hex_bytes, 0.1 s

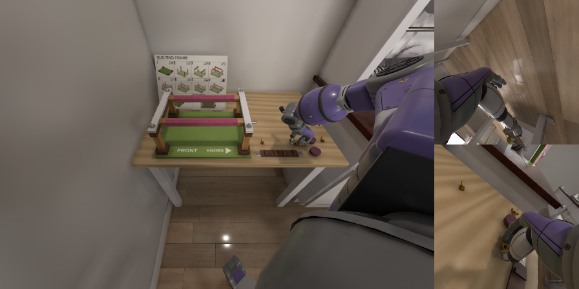R 397 547 479, 0 100 0, 99 0 10, 23, tips 15 27 125, 23 65 125, 6 65 125, -10 40 66. L -10 841 -448, 92 39 -7, 33 -64 69, 96, tips 15 12 123, 21 -106 124, 4 -106 125, -13 -107 122. Base. Head -40 50. Camera 1324, 0 76 65, 100 0 0

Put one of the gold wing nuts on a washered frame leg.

8027FF807800800800DA08008158008007EC8008007EC800800800800800800800800800800000800800800800800800800800800800800800800800800800800
